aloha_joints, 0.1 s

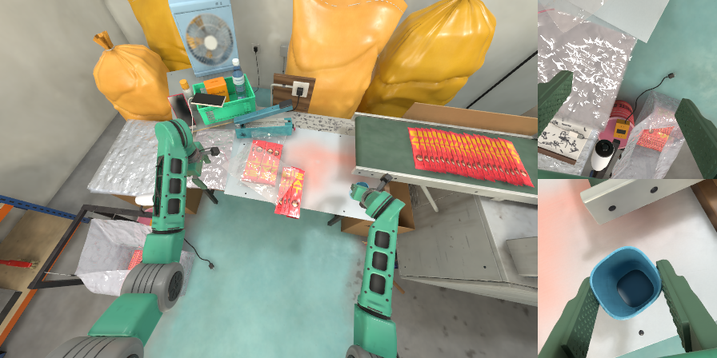R joints 5 -3 26 76 157 72 -16, 615 -304 82, 61 -10 -78, -16 -99 0, 54. L joints 10 21 10 79 129 139 -141, 541 325 125, 4 -3 -100, -98 -21 -4, 104. Torso joints 299. Base. Camera 261 12 761, 43 8 -90, 19 -98 0
[0.179, 0.365, 0.180, 1.380, 2.256, 2.419, -2.454, 1.00, 0.092, -0.047, 0.456, 1.328, 2.740, 1.258, -0.271, 0.52, 0.299, 0.000, 0.000, 0.000]

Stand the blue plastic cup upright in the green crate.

[0.179, 0.365, 0.180, 1.380, 2.256, 2.418, -2.454, 1.00, 0.101, -0.058, 0.533, 1.389, 2.693, 1.418, -0.343, 0.43, 0.299, 0.000, 0.000, 0.000]
